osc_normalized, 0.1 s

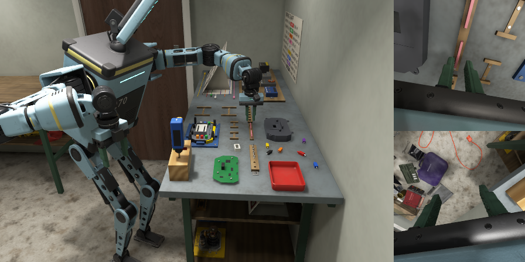R 352 -376 144, 1 0 -100, 17 99 0, 70. L 612 284 56, 0 0 -100, -94 -35 0, 20. Base. Camera 987 -999 650, -42 79 -44, 89 44 -4

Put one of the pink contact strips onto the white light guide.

[0.000, 0.000, 0.000, 0.000, 0.000, 0.000, -0.27, -0.001, -0.001, -0.062, 0.000, 0.000, 0.000, 0.64, 0.000, 0.000, 0.000]
